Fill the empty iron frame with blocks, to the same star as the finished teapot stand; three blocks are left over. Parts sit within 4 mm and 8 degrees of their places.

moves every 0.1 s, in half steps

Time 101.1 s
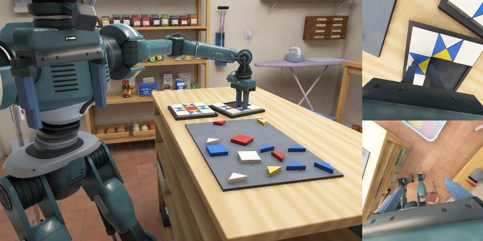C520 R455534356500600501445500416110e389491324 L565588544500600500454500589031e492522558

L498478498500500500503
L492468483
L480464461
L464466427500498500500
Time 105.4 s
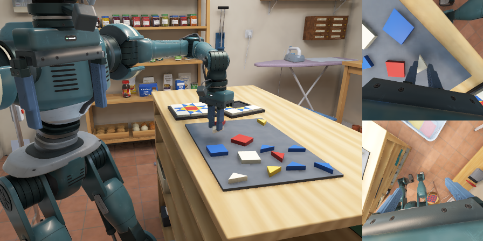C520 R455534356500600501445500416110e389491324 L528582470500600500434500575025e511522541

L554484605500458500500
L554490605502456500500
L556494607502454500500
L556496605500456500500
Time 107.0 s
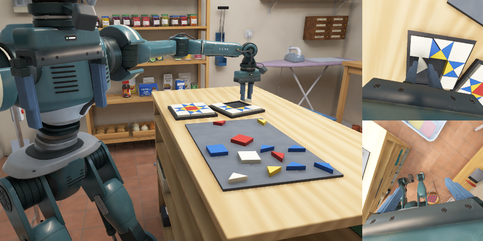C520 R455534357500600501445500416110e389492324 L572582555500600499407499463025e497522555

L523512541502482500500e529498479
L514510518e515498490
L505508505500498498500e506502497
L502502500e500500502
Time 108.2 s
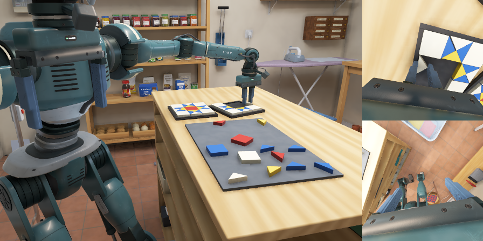C520 R455534356500600501445500416110e389491324 L575589561500600500411500455025e501523551

hold
L502502500
L504502500
L504502500
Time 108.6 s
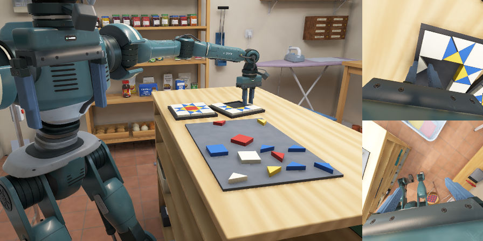C520 R455534356500600501445500416110e389491324 L576590561500600500411500455025e502523551

hold
hold
L500500500500500500510
L500500500500500500506
hold
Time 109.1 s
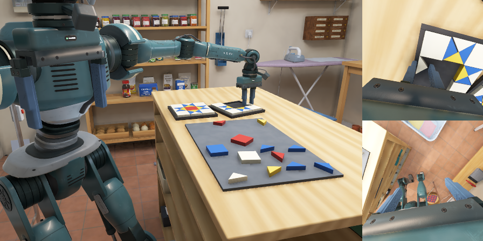C520 R455534356500600501445500416110e389491324 L576590561500600500411500455031e502523550

hold
L500496500
L500484500
L500470498500500500503
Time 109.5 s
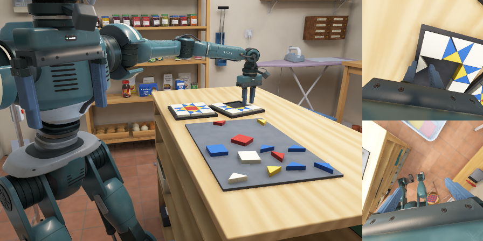C520 R455534356500600501445500416110e389491324 L576588561500600500411500455031e502523551

L502462482500494500500
L503464458500488500500
L505470422500480500500
L507476392500474500500
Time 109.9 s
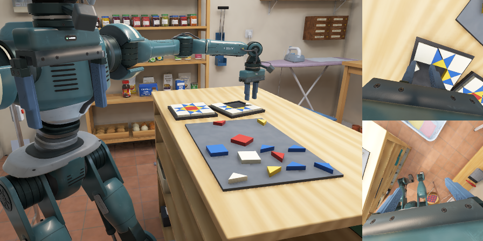C520 R455534357500600501445500416110e389491324 L577580550500600500416500446034e501522551

L509480376500470500500
L511486374500468500500
L509490374498466502500
L509492376498466502500
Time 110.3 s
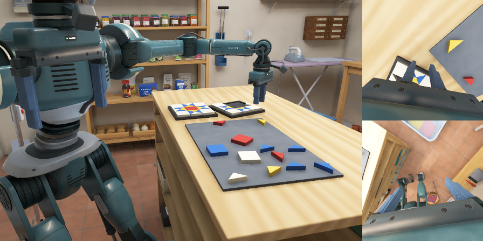C520 R455534356500600501445500416110e389491324 L578577523500600500431500428034e506522547

L509494374500468500500
L509496376500468500500e542498453
L509498374498468500500e543496447
L509500374498466500500
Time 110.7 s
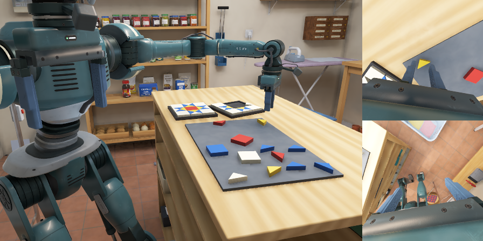C520 R455534356500600500445500416110e389491324 L580577497500600500450500414034e514522537

L509502376500468500500
L509502376500468500500
L509504376500468500500
L509506376500466500500
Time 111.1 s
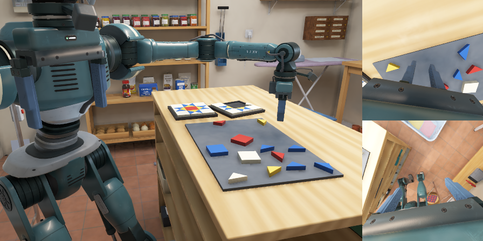C520 R455534356500600500445500416110e389491324 L582577471499600500471500404034e523523521

L509508376500468498500
L510512378500468498500
L508516396498474498500
L505518420498480500500
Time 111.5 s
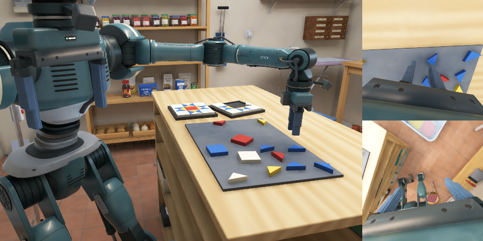C520 R455534356500600501445500416110e389491324 L584580447500600500492500400034e528524501

L504516452500488500500
L503512478500494500500
L501506494
hold
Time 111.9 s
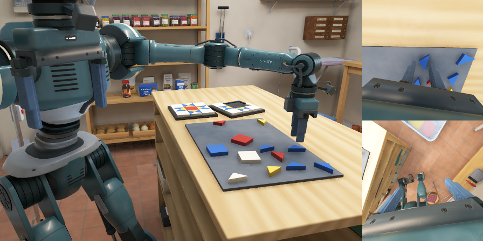C520 R455534357500600501445500416110e389491324 L584582443499600500497500400034e529525494

hold
hold
hold
L498518500
L498534498
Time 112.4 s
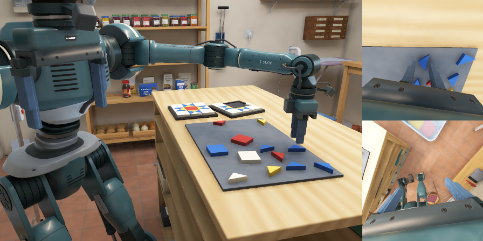C520 R455534356500600501445500416110e389491324 L584585443500600500496500400034e529526494

L498536498
L498524500
L498512500
hold
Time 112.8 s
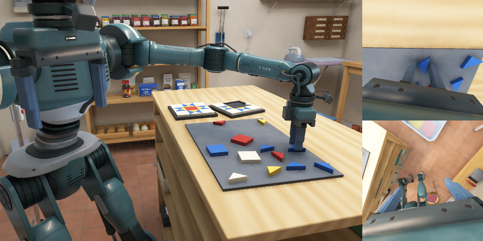C520 R455534356500600501445500416110e389491324 L583589442500600500496500400034e529528494

hold
L500500500500500502484
hold
hold
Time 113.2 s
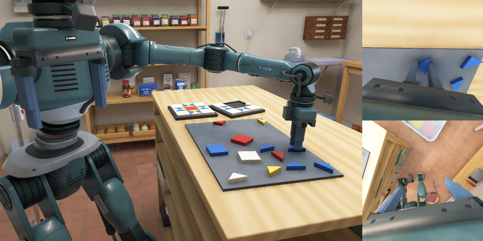C520 R455534356500600501445500416110e389491324 L583589442499600500496500400026e529528493

hold
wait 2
L500488500
L500476504
L499468524498496500500
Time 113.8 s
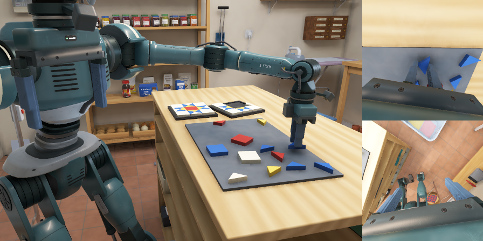C520 R455534356500600501445500416110e389491324 L583587443499600500496500400025e529527494

L496466548498494500500
L494470582500490500500
L492478604500486500500e485484595
L490484616500484500500e478486598
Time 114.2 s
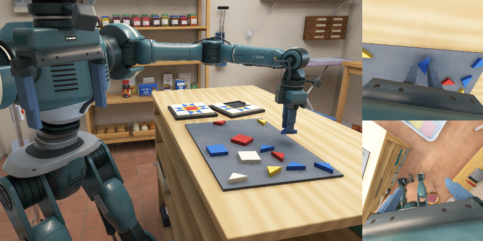C520 R455534356500600501445500416110e389491324 L582581458500600499503499400025e527524509

L488488619500486500500
L488494619502486500500
L490498620502484502500
L490498618500484502500
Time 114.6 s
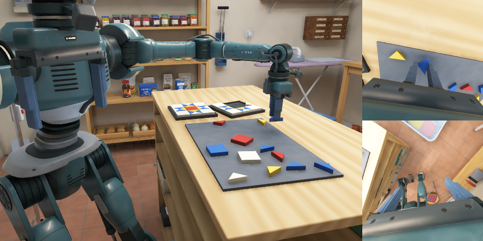C520 R455534356500600501445500416110e389491324 L580579486499600500516500401025e520523528

L490498620500484500500
L488500617500486500500
L490502618502486500500
L490504618502486500500
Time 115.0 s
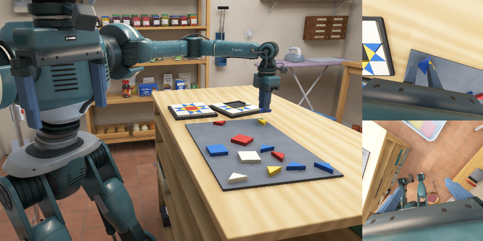C520 R455534356500600501445500416110e389491324 L578579511500600500526500404025e511523542

L490504620500484500500
L490504620500484500500
L490506618502484500500
L490510618502486500500
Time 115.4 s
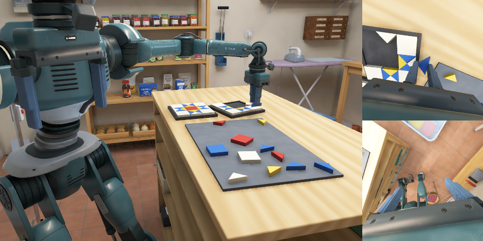C520 R455534356500600501445500416110e389491324 L576580536500600500537500407025e503522550

L490512616500486500500
L490514600500488500500
L493514578502490498500
L497512546502494498500
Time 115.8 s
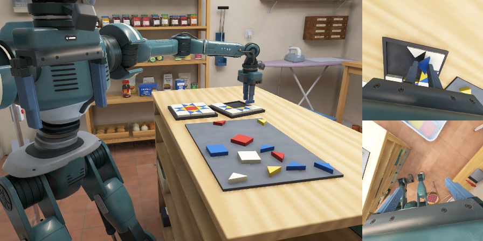C520 R455534357500600501445500416110e389491324 L574583555500600500545500410025e499522553

L499510522
L499506508
hold
hold
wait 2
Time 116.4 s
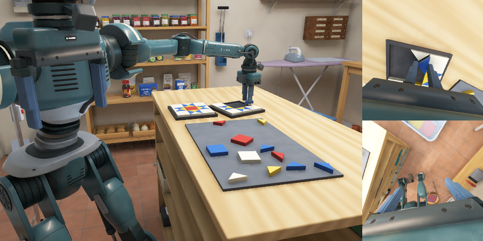C520 R455534356500600501445500416110e389491324 L574584557500600500545500411025e498522553

L498504500498498502500
L496510500
L496520500
L500524500
